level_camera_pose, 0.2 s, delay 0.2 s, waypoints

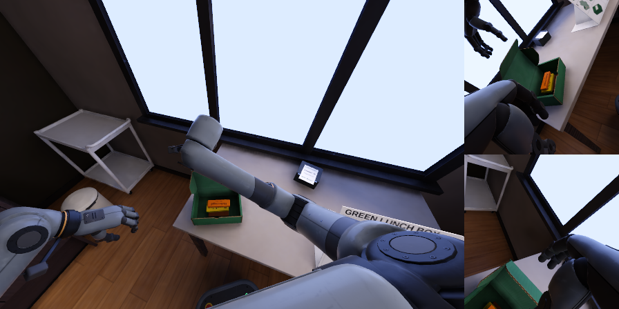R -108 439 386, 0 100 -9, -26 8 96, 81, tips 17 -2 123, 28 95 125, 6 95 124, -17 95 121. L -338 518 162, -1 100 0, -79 -1 -61, 31, tips 16 -23 123, 26 -70 124, 6 -71 125, -15 -71 121. Base. Head -14 46. Camera 1547, 0 72 70, 100 0 0
R473610347500600491474508596081t500500500i500500500m500500500r500500500 L415629291499600500421499439031t500500500i500500500m500500500r500500500 B500500500 E500500

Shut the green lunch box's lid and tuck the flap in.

R470616365500600494477506597081t500501500i500499500 L415630290500600501421500438031
